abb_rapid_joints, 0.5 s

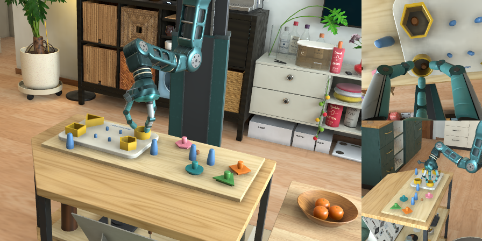R joints 32 2 110 37 -95 117, 388 -143 69, 0 0 -100, -77 -64 0, 39, tips 0 -28 153, 24 14 152, -25 14 153. Torso joints 702. Base. Camera 1721 159 647, -92 -12 -38, -16 98 7
MoveAbsJ [32.4,1.6,110.3,36.7,-95.3,116.7], vmax, fine, tool0;
g_MoveTo 39.1;
Set_thumb [0.0,-27.8,152.7];
Set_index [23.7,13.7,152.1];
Set_middle [-24.6,14.2,152.6];
Set_torso [702.2];
Set_base [0.0,0.0,0.0];

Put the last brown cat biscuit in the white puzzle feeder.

MoveAbsJ [26.7,-6.7,118.8,39.0,-86.0,113.1], vmax, fine, tool0;
g_MoveTo 23.8;
Set_thumb [0.0,-21.9,152.5];
Set_index [19.3,11.3,152.7];
Set_middle [-19.5,10.9,152.5];
Set_base [-0.1,0.0,0.0];
